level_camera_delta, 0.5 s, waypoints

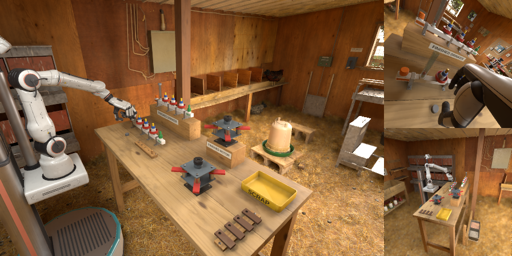R -474 550 1352, 5 100 2, 99 -5 15, 25, tips 23 34 154, 24 99 157, 9 62 106, -14 57 94, -31 56 84. Base. Camera 1522, 0 41 91, 100 0 0

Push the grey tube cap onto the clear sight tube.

R495590482499510500501t500502500i499500499m500500499r500499499l500500500 B500500500
